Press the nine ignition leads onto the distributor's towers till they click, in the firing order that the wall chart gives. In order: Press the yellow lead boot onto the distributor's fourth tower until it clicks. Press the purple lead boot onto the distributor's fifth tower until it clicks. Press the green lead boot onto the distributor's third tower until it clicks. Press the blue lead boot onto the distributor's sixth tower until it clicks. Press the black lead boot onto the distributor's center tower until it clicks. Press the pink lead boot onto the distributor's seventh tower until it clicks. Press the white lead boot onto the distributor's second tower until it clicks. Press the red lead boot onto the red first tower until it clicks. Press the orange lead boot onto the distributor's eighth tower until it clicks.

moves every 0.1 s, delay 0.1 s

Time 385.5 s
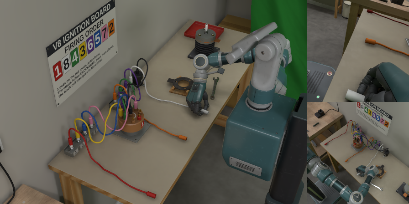C540 R561806591531593478440501420003t517533605i518559606m507544573r490540565l479539559e632737606

Rt502515493i502486493m500500497r500500497
Rt502515493m500500497r500500497l501500498
Rm500500497r500500497l500500498
Ri501485492m500500497r500500497l500500498
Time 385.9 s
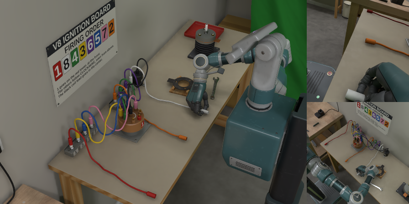C540 R561806591531593478440501420002t517534605i520558607m507544569r490540561l479540556e632737606

hold
Ri501485492m500500497r500501497l500501498
hold
Rt503515491m500500497l500501498
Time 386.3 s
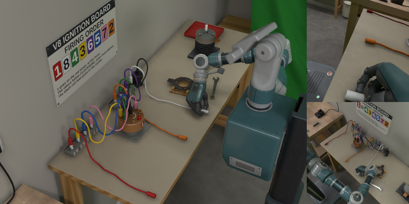C540 R561806591531593478440501420002t517534606i519558607m507544565r490541558l478541553e632737606

hold
R500498498m500501499r500501499l500501498
R500492498500499501500
R498485497501499503500
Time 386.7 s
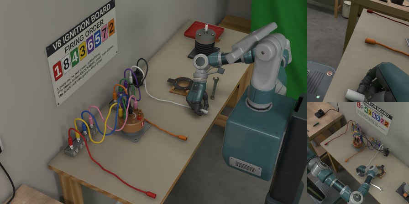C540 R561806591531593478441500420002t517534606i518558607m507544563r490542557l478542551e633736606

R494478494503498508500r500502499
R489474490504496513500
R482472486505494518500
R477473483506493522500
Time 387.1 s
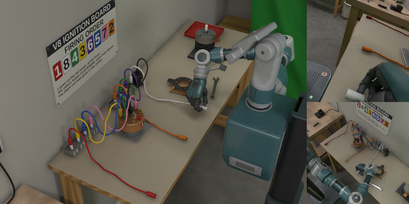C540 R557797588519597483444496417002t518534606i518558607m507545563r490543556l478542550e636730605

R473475481507493524500
R472477481508493524500
R470480480507493523500
R469482480507493523500
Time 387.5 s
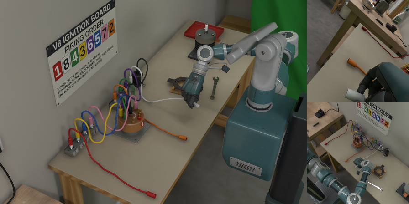C540 R544787582487599494456489411002t518534606i518558607m507545563r490544556l478542550e637727605

R468484479507493524500
R468484479507493524500
R467485479507493524500
R465487479507493523500
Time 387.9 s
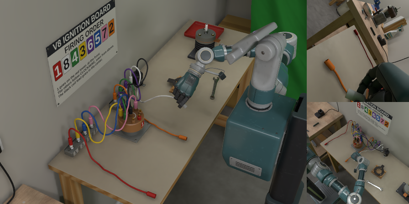C540 R530780574456590501469486406002t518534606i518558607m507545563r490544556l478542550e635731606

R464489478507493523500e484518504
R464490479507493523500e483518504
R463491479507493523500
R461492479507493523500
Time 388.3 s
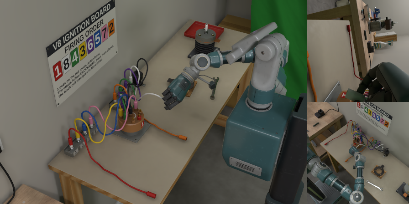C540 R514775566429570503484488402002t518534606i518558607m507545563r490544556l478542550e627740607

R459493479507493523500
R458495480506494521500
R459497483505495517500
R462499486504496513500
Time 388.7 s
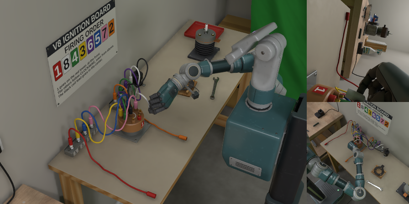C540 R496772559411545501496494400002t518534605i518558608m507545563r490544556l478542550e613754606

R469501491503498508500
R477503494
R488502497e488503499
hold
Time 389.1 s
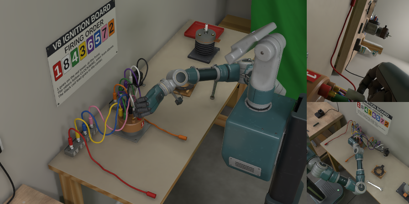C540 R483773556407537500499497400002t519534605i518558608m507545563r490544556l478542550e603760604

hold
R501499498
hold
hold
R500500498
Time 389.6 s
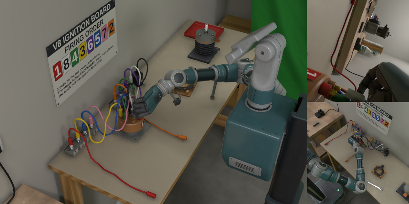C540 R483773556407537500499497400002t519534605i518558608m507545563r490544556l478542550e603760605

R500503498502500502500
R500506498503499503500
R501506497
R501505498501500501500
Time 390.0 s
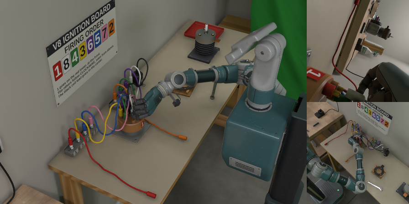C540 R483775555406534500500499400002t519534605i518558608m507545563r490544556l478542550e604761604

R500505498
R500506498500500500500
R501506498498500500500
R501508499496500500500
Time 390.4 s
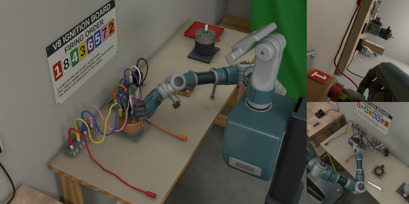C540 R483777555406534500499498400002t518534605i518559608m507545563r490544556l478542550e604763603

R500510499494500500500t501514493i503485490
R500512499493500499500
R501513499494500499500
R501515499495500499500
